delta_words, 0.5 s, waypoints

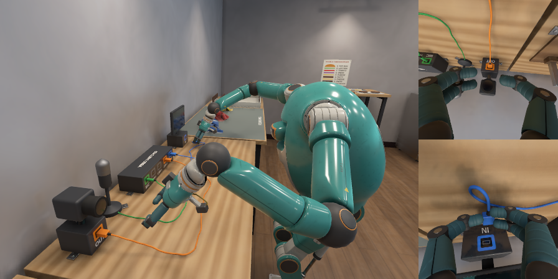R -77 494 1314, -44 90 -3, -13 -10 -99, 12, tips 0 -16 130, 12 10 129, -12 15 132. L -142 371 481, -64 73 22, -25 7 -97, 35, tips 0 26 129, 12 -25 130, -12 -26 131. Base. Camera 518, 0 34 94, 100 0 0

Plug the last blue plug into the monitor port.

R left 21 up 22 away 11 tipnear 1 ccw 1 tipleft 1 close 12t500519487i500489493m500480489 L right 0 open 1t500500500i500500500m500500500
